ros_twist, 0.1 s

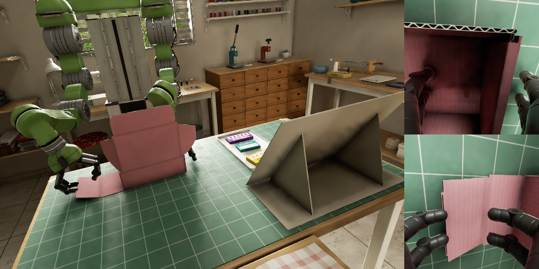R 491 -157 27, -4 32 -95, -18 93 32, 49, tips 18 -37 131, 18 28 130, -18 28 130, -18 -39 131. L 459 135 19, 1 1 -100, -16 99 1, 119, tips 19 74 147, 18 -62 150, -18 -72 148, -18 74 147. Base. Camera 1206 89 453, -89 19 -41, 25 96 -9

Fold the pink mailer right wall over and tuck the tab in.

right_twist: {linear: {x: -0.062, y: 0.071, z: 0.070}, angular: {x: 0.35, y: 0.07, z: -0.01}}
right_gripper: {position: 0.029}
right_thumb: {thumb_x: 0.000, thumb_y: 0.018, thumb_z: -0.006}
right_index: {index_x: 0.000, index_y: 0.000, index_z: 0.000}
right_middle: {middle_x: 0.000, middle_y: 0.000, middle_z: 0.000}
right_ring: {ring_x: 0.000, ring_y: 0.021, ring_z: -0.005}
left_twist: {linear: {x: 0.000, y: 0.000, z: 0.000}, angular: {x: 0.00, y: 0.00, z: 0.00}}
left_gripper: {position: 0.126}
left_thumb: {thumb_x: 0.000, thumb_y: 0.000, thumb_z: 0.000}
left_index: {index_x: 0.000, index_y: -0.018, index_z: -0.009}
left_middle: {middle_x: 0.000, middle_y: -0.010, middle_z: -0.002}
left_ring: {ring_x: 0.000, ring_y: 0.000, ring_z: 0.000}
cmd_vel: {linear: {x: 0.000, y: 0.000}, angular: {z: 0.00}}
